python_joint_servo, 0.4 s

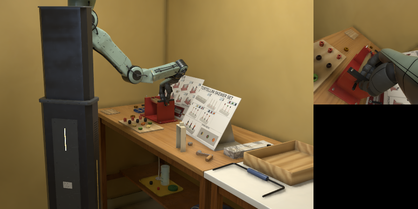R joints 42 38 62 39 -97 -82, 613 -313 987, 1 2 -100, 70 72 2, 12, tips 20 40 148, 31 71 150, 9 71 150, -13 51 67. Torso joints 776. Base. Camera -1750 -801 1523, 95 22 -23, 23 -97 1
arm.servo_j([0.740, 0.663, 1.076, 0.672, -1.689, -1.437])
arm.gripper.move(0.012)
arm.move_thumb(0.020, 0.040, 0.148)
arm.move_index(0.031, 0.071, 0.150)
arm.move_middle(0.009, 0.071, 0.150)
arm.move_ring(-0.013, 0.051, 0.067)
torso.move(0.776)
base.move(0.000, 0.000, 0.000)

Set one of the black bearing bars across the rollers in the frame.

arm.servo_j([0.740, 0.661, 1.074, 0.670, -1.687, -1.439])
arm.gripper.move(0.016)
arm.move_thumb(0.020, 0.037, 0.148)
arm.move_index(0.031, 0.075, 0.150)
arm.move_middle(0.009, 0.075, 0.150)
arm.move_ring(-0.013, 0.051, 0.068)
